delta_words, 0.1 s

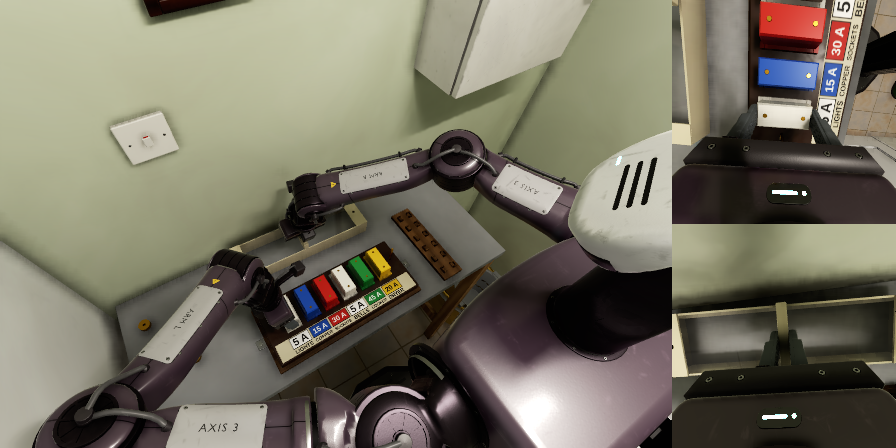R -90 820 538, -18 93 32, 88 0 48, 14. L -107 817 310, 21 97 13, 51 0 -86, 71. Base. Camera 1734, 1 82 57, 100 -2 0

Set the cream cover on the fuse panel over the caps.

R right 0 tipaway 0 close 14 L up 2 tipaway 0 close 10 B500500500
